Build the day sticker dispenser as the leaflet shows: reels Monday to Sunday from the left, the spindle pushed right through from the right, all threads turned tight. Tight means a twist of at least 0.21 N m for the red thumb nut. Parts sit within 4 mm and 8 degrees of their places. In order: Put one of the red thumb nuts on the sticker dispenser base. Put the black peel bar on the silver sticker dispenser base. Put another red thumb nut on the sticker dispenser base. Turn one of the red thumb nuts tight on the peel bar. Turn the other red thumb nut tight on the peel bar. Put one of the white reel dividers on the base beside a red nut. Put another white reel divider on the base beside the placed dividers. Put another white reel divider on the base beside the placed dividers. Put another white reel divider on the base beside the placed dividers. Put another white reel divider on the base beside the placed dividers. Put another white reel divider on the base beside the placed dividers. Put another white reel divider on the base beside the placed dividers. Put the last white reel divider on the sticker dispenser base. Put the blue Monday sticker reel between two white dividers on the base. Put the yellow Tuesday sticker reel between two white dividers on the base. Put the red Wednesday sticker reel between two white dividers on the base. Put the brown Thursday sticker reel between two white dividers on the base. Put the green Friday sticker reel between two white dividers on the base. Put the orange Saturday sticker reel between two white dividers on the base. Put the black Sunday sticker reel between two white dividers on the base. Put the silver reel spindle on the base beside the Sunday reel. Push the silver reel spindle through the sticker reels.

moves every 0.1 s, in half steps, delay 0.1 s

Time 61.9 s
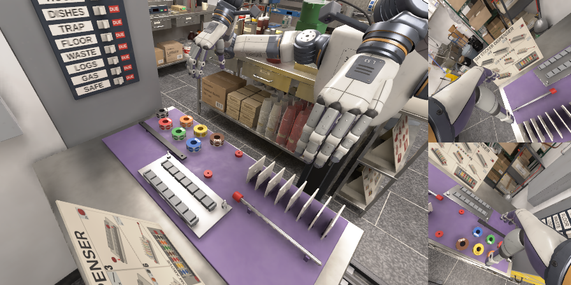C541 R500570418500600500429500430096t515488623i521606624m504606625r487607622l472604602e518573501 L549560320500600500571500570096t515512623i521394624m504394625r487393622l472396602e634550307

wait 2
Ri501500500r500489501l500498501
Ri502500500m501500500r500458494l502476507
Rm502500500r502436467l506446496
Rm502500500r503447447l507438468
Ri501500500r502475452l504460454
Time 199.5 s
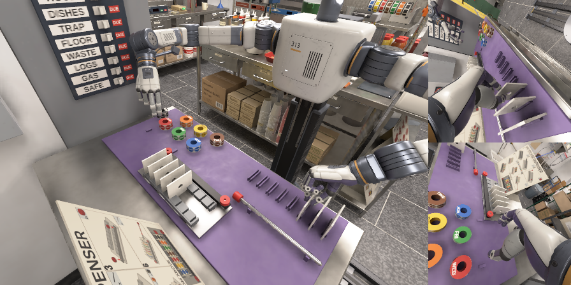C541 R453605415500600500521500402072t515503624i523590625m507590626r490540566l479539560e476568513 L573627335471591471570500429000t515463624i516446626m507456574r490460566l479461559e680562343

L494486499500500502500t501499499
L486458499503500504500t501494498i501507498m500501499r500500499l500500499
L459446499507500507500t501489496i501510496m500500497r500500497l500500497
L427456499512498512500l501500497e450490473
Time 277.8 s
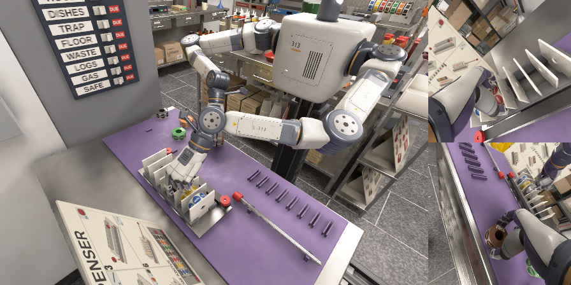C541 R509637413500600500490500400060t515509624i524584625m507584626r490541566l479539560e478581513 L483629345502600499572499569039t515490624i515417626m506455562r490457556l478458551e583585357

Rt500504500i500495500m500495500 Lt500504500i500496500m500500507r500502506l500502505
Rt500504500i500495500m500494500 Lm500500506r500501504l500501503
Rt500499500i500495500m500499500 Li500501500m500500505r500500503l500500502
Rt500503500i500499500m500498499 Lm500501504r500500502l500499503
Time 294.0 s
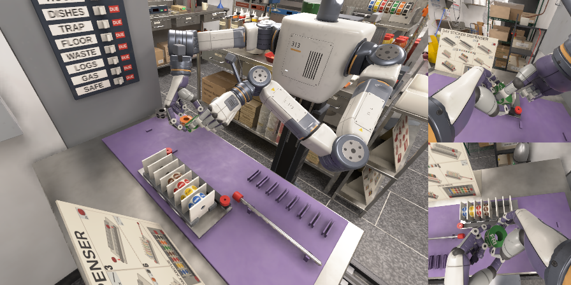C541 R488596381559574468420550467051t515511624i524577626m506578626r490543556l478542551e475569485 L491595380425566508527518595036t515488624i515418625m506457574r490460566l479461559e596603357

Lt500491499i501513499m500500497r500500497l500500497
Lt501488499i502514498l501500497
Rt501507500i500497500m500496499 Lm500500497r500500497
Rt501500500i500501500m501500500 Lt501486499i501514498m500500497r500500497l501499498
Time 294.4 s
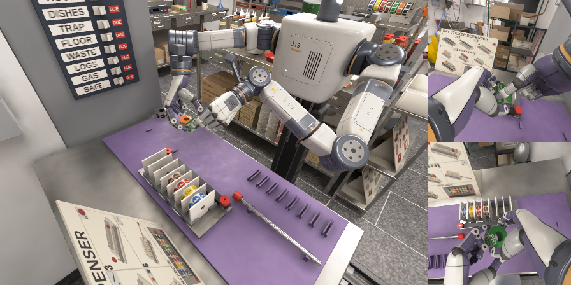C541 R488596381559574469420550467051t515511624i524577626m506577626r490543556l478542551e475569485 L491595380425566508527518595034t515488624i515421625m506457572r490460563l479461557e596603356

Rt500498500i500502500m500502500 Lm500500497l500500498
R502500500t500496500i500504500m500504500 Lm500500497r500500497l500500498
Rt500491500i500512500m499513500r500499502l500499501 Lm500500497r500500497l500500498
Ri500512500m500512500r500496503l500498505
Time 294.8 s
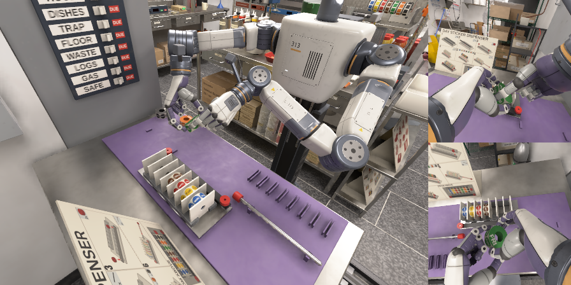C541 R488596381559574468420550467058t515508624i524580626m506580626r490543556l478542551e475569485 L491595380425566508527518595034t515488624i515421625m506457568r490460560l479461554e596603356

Rt500497500m500508500r500498506l500499504 Lm500500497r500499497l500499498
Rr500499504l501498504
R489488506r500500503l501499505
R470466516r500501504 Lm500499498r499499499l500499499
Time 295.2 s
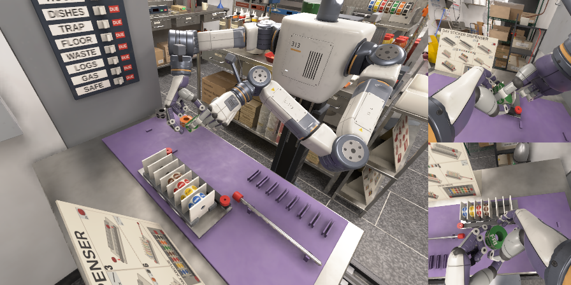C541 R488596381559574469420550467073t515502624i524591626m506591626r490540561l478539555e475568485 L491595380425566508527518595034t515488624i515421625m506457565r491459557l479460552e596603357

R459458534499494504500 L495500495497502496500
R462472550498482511500r500500503e495484548 L487504486496506487500
R473498562497472519500 L480506477492512477500m500499499r500498499l500499499
R483518560498468521500r500499501 L472508471491516471500
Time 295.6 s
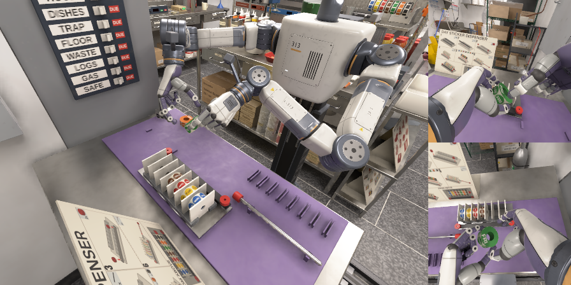C541 R482590387558576471420547463073t515503624i524591626m506591626r490541564l479539559e474566490 L490596379428569508529519594035t515488624i515421625m506456563r490458557l478459551e595602356

R492532556498468523500r500500501 L470510467490516467500
R496534554498468521500 L469510465490516465500e474448491
R498534555498468521500 L469508465488516468500
R498534555498466521500 L469508465488518468500
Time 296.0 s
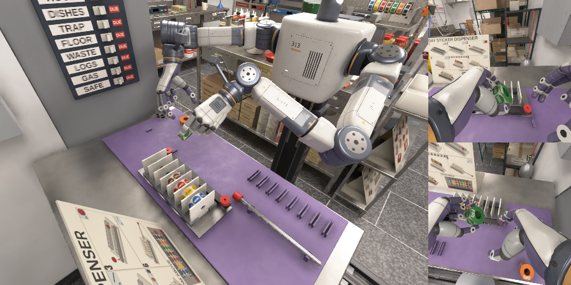C541 R479596400551585483425533443073t515503624i524591626m506591626r490540566l479539559e475568505 L484599372448585510545517588035t515488624i515421625m506455563r490457556l478458551e590591354

R498534555496466523500 L468510467490518467500
R498534555496466523500 L468510467490516467500
R498534555498468521500 L468510467488516468500
R498536555498468521500 L470510467488516468500
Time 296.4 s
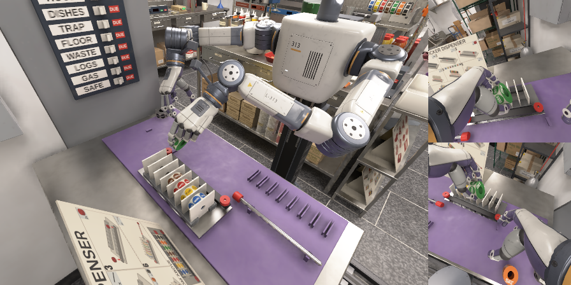C541 R478603411539591492436521426073t515503624i524591626m506591626r490540566l479539559e477570517 L479601365470595508558511581035t515488624i515421625m506455563r490457556l478458551e583582356

R498536557498468521500 L470514469488516468500
R498536557498468523500 L470518469490516469500
R498534557498468521500 L475524476491514475500
R498534557498466521500 L482532481492510481500e472478525
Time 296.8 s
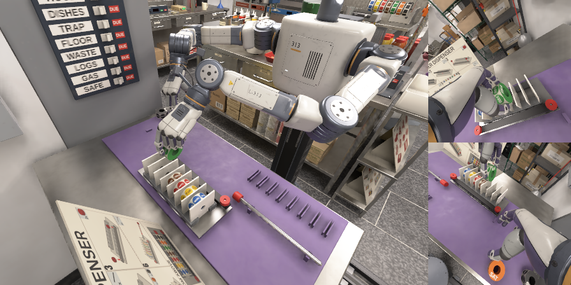C541 R477610423526596498452511413073t515503624i524591626m506591626r490540566l479539559e481570530 L473605358492600504568503573035t515488624i515421625m506455563r490457556l478458551e574575362

R498534555498466521500 L490532490494506489500e484482513
R500536555496466523500 L495520493497502494500e493484505
R500536555496468521500 Le498490500
R500540557498468521500 L500502498500500500500
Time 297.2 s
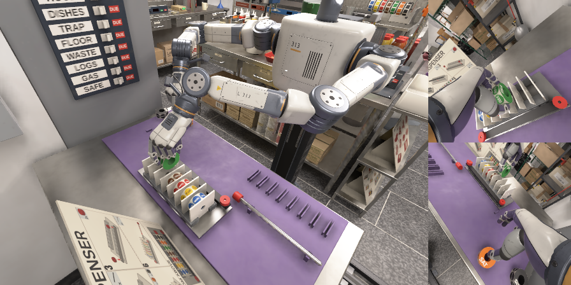C541 R476617434512599500473503404073t515503624i524591626m506591626r490540566l479539559e486568541 L472610356500600501571499570035t515487624i515421625m506455563r490457556l478458551e572572364

R499546549499474516500
R498554535498480513500
R497546519499488508500
R498524509
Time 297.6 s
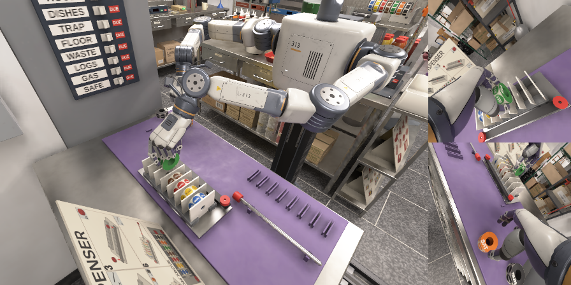C541 R475627443501600500489500401073t515503624i524591626m506591626r490540566l479539559e490567547 L472610356500600501571500570035t515488624i515421625m506455563r490457556l478458551e572572364

R500506502
hold
hold
R500518500 L498504500498502498500
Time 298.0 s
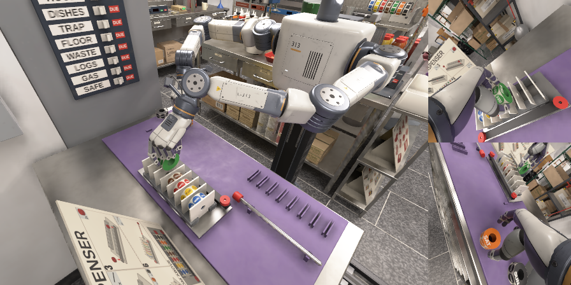C541 R475628443500600500490500400073t515503624i524591626m506591626r490540566l479539559e490567547 L472610356500600501571500570035t515487624i515421625m506455563r490457556l478458551e572572364

R500536502 L496508501497502496500e495490505
R502544502500500498500 L496508501e496486503
R500538502 L498504500e502486498
R500524500 L500506500e504494497
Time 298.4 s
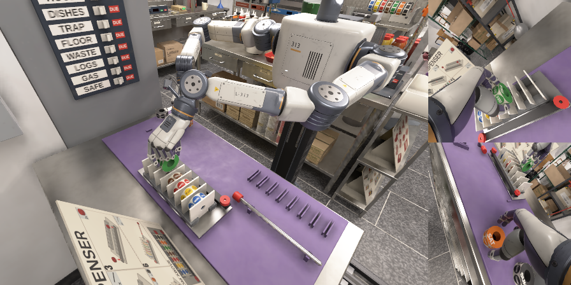C541 R476636444501600500490500400073t515503624i524591626m506591626r490540566l479539559e490569546 L471612356502600499572499570035t515488624i515421625m506455563r490457556l478458551e571570365

L502512500e502498498
L502518500e502500498
R500500500 L500526500e502498498
L500540500e502498498
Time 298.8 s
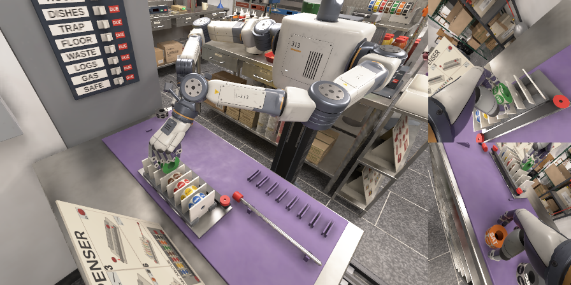C541 R476637444501600500490500400073t515503624i524591626m506591626r490540566l479539559e490569546 L471615356501600499572499570035t515488624i515421625m506455563r490457556l478458551e572570364

L500554500e502506500
L500558500
L500552500
L500536500
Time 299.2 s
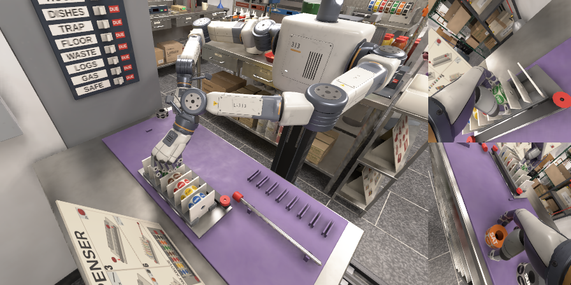C541 R476637444501600500490500400073t515503624i524591626m506591626r490540566l479539559e490569546 L471626356502600500572499570035t515488624i515421625m506455563r490457556l478458551e572572365

L500522500
L500510500
hold
hold
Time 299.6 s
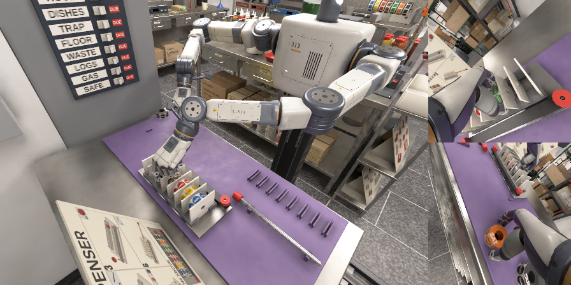C541 R476637444501600500490500400073t515503624i524591626m506591626r490540566l479539559e490569546 L471629356501600500572499570035t515488624i515421625m506455563r490457556l478458551e572574365

Rt500505500i500496500m501495500 Lt500490499i501510499
Lt500497500i500504500
Ri500496500 Lt500501500i500499500
Rt500504500i500496500m500495500 Lt500503500i500497500
Rt500504500i500496500m500495500 Lt500505500i500495500
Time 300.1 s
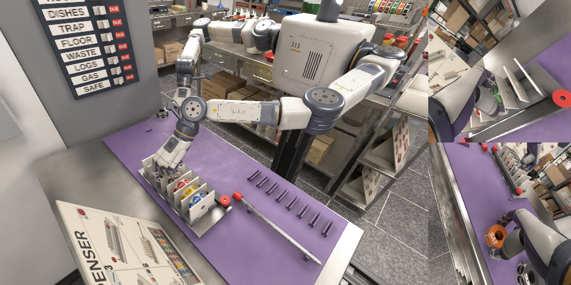C541 R476637444501600500490500400064t515507624i524587626m507586626r490540566l479539559e490569546 L471629356502600500572499570037t515489624i515419625m506455563r490457556l478458551e572574365

Rt500504500i500496500m500495500 Lt500507500i500492500m500501505r500502504l500502504
Rt500504500i500496500m500494500 Lt500505500m500502507r500501503l500501503
Rt500504500i500495500m500494500 Lt500502500i500496500m500501508r500502507l501502506
Rt500499500i500495500m500499500 Lm500500506r500501504
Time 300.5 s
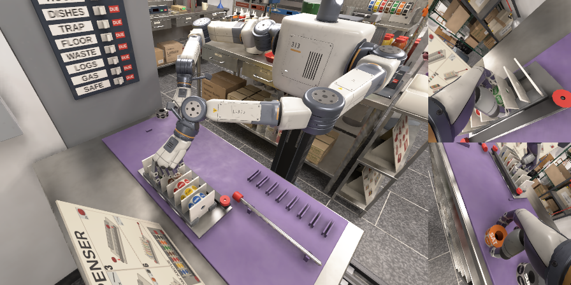C541 R476637444501600500490500400055t515511624i524582626m507580626r490540566l479539559e490569546 L471629356501600499572499570046t515495625i515412625m506456568r490458559l478459554e572574365

Ri500495500 Lm500500505r500500504l500500503
Ri500495500m500501499 Lr500500502l500500502
Rt500506500i499499500m500496499 Li500501500r500500502l500500502
Rt501512499i499497499m500493498r500500498l500501498 Ll501501502
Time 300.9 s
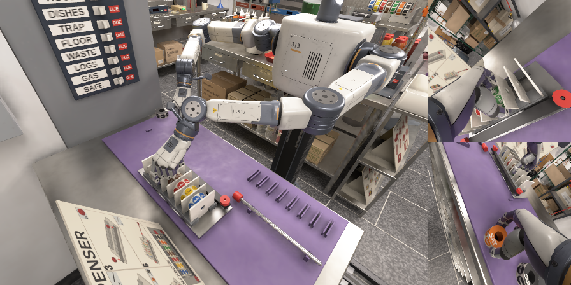C541 R476637444501600500490500400054t515509624i524577626m507580626r490540566l479539559e490569546 L471629356501600499572499570046t515495624i515411625m506457574r490459564l478460558e572574365

Rt501516498i499496499m499492498r500500497l501500497 Lr500500502
R500496500i500494499 L500496500r500501501
R500468498500502500500t500514499m500492499r500500497l501500498 L500470500r500501501
R501440492500504498500i499493499r500500497l500500498 L502440502500500502500
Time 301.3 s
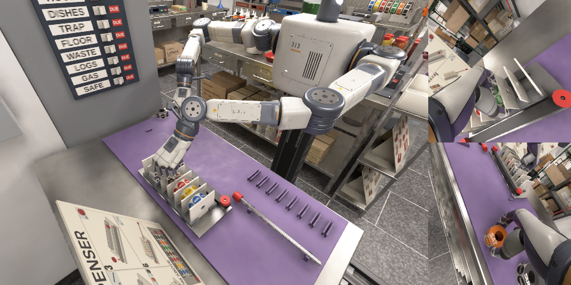C541 R476637444501600500490500400051t516512624i524578625m506579625r490540563l479539556e490569547 L471628356502600499572499570046t515495624i515412625m506457574r490459565l479461559e572573365

R501428473500514490500l500500498 L510420510504496511500
R502434457501526484500r500500497l500500498e478500467 L520420519506490519500e537470457
R500444443502532479500 L527438524509486527500
R499452441504534479500r499500497l500501498 L529458527512484530500
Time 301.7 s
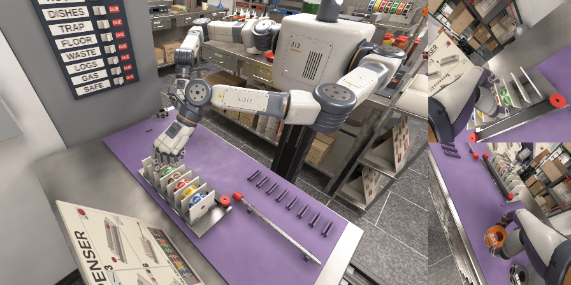C541 R476623438508600499478501402051t515512624i523577625m507578626r491540560l479539554e487569542 L473613359492600502569504573046t515495624i515412625m506457574r490460566l479461559e577568357

R499458441504534477500 L532474531512484534500
R500458443502532477500 L532476533512484534500
R500458443502532477500r500501499l500501499 L532476533512484532500
R502458443502532479500 L532478533512484532500
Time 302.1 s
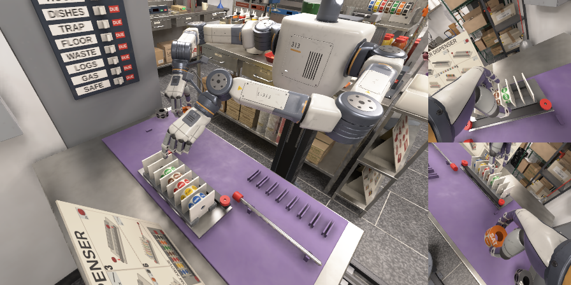C541 R476615426523597498457508410051t515512624i523577625m507578626r490540558l478540552e481571530 L479607365469595507558513580046t515495624i515412625m506457574r490460566l479461559e587572350

R500458443504534479500 L530478531512484532500e535522479
R500458443502534479500r500501499l500501499 L530478531512484534500e532526484
R500458445502534479500 L530478531510484535500e526526489
R502458445502532479500 L530480533510486533500
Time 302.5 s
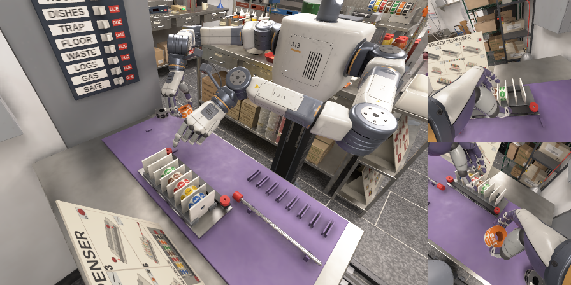C541 R477606415537593493440518422051t515512624i523577625m507578626r490541557l478541551e477570518 L484602371447584510545518588046t515495624i515412625m506457574r490460566l479461559e593577346

R502458445502532479500r500501499 L528478533512486532500
R502460445502534477500 L528480531512486532500
R500460445502534477500 L525482526509486527500
R500458445502532479500 L518488519508490521500
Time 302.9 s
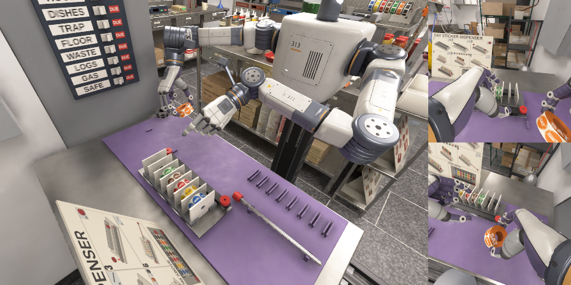C541 R478598403548586484427529438051t515512624i523577625m507578626r490542556l478542551e475569506 L489597378429569509531520593046t515495624i515412625m506457574r490460566l479461559e596584346

R502458445504532479500 L508492513504494511500
R502460445504532479500
R506464444502532479500
R511474447501530482500e501482451
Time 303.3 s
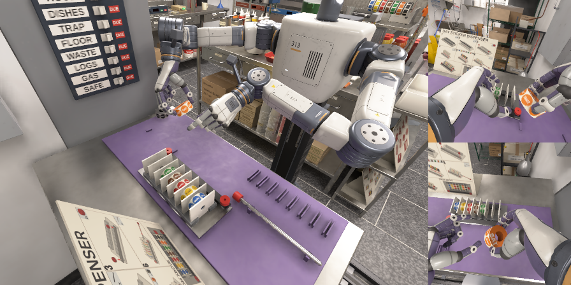C541 R478589392556579475421542456051t515512624i523577625m507578626r490542556l478542551e474566494 L491595380424564508526520594046t515495624i515412625m506457574r490460566l479461559e596586347

R526502453501522486500 Le501494496
R538532463501512492500
R542548472
R537546479i500494500m499492498
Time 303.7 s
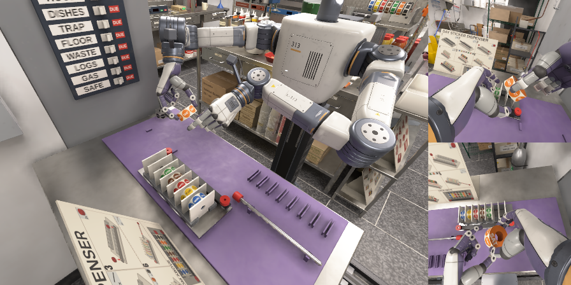C541 R484591383559574468419549467051t515512624i523577625m507578626r490542556l478542551e475567487 L491595380424564508526520594046t515495624i515412625m506457574r490460566l479461559e596585347

R522526488
R509512496
hold
hold
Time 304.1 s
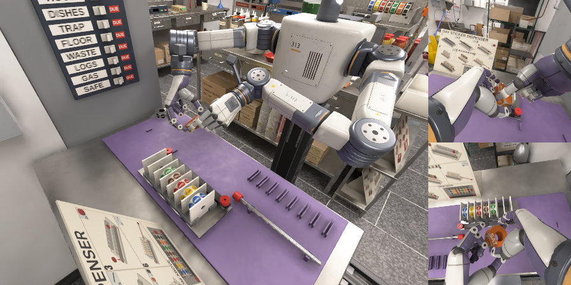C541 R488596381559574468419549467051t515512624i524577626m506578625r490542556l478542551e475568486 L491595380424564508526520594046t515495625i515412625m506457574r490460566l479461559e596585347

hold
L502502502502500502500t500496500i500506500
L503502504
L503500504t500496500
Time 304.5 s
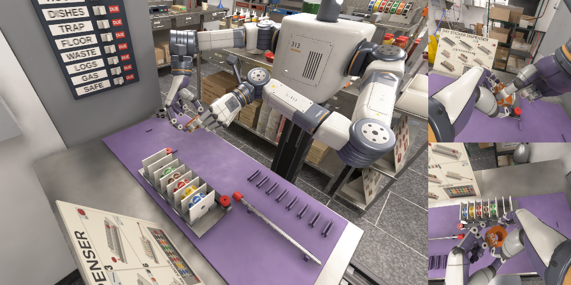C541 R488596381559574468419549467051t515512624i524577626m506578625r490542556l478542551e475568486 L491596380423564508526519595041t515492625i515416625m506457574r490460566l479461559e597585347

Lt500496500i500505500
L500500502i500505500
Lt500497500i500505500
Lt500496500i501500500
Lt500498500i501503500
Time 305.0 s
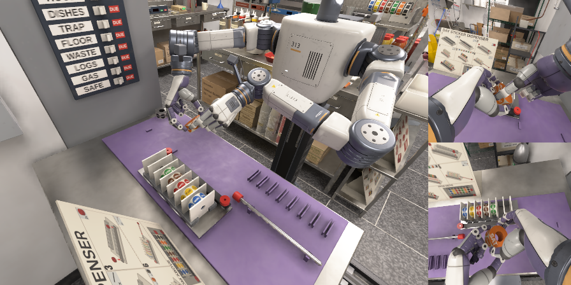C541 R488596381559574468419549467051t515511624i524577626m506578625r490542556l478542551e475568486 L491595380423564508526519595036t515489625i515419625m506457574r490460566l479461559e596585347

Lt500494500i501508500m500500498r500500499l500500499
Lt501490499i501514499m500500497r500500497l500500497
Lt501488499i501514498m500500497l501500497
Rt500507499i500497499m500496499 Lt501487499i501515498m500500497r500500497
